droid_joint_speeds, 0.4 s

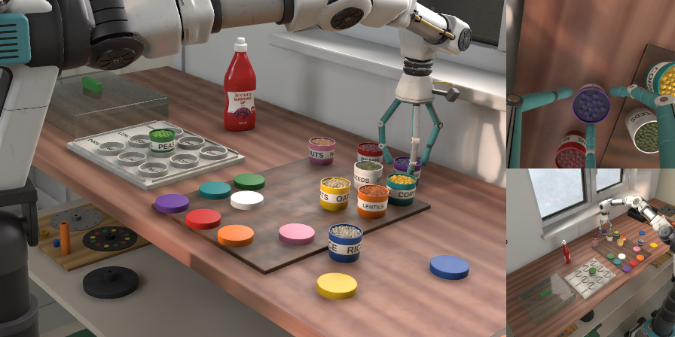R joints 47 104 -95 42 -45 68 19, 128 -898 976, 0 0 -100, 0 100 0, 69, tips 0 -40 199, 36 20 199, -36 21 199. Torso joints 457. Base. Camera -1166 133 1603, 83 -42 -37, -44 -90 2

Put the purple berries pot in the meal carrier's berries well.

[0.00, 0.00, -0.01, 0.00, 0.01, 0.00, 0.00, 0.68, 0.000, 0.016, 0.000, -0.012, -0.006, 0.000, 0.012, -0.006, 0.000, 0.000, 0.000, 0.000, 0.000]
